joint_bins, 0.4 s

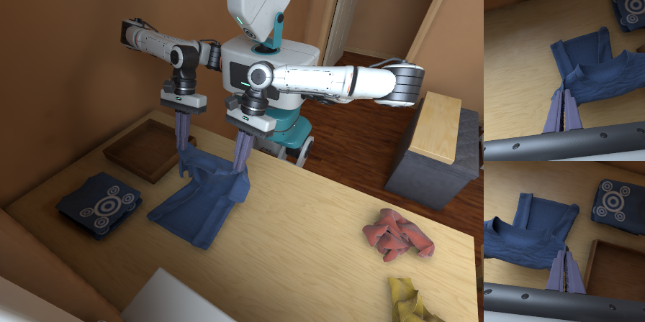R joints 118 30 -94 109 -83 85 -109, 460 -74 170, 34 5 -94, 14 -99 0, 4. L joints 128 39 -104 117 -78 79 -110, 443 128 172, 34 -4 -94, -10 -99 0, 4. Torso joints 204. Base. Camera 855 400 690, -60 -38 -71, -53 84 0

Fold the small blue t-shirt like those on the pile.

128 128 128 127 128 128 127 0 127 128 128 127 128 128 127 10 128 127 128 128
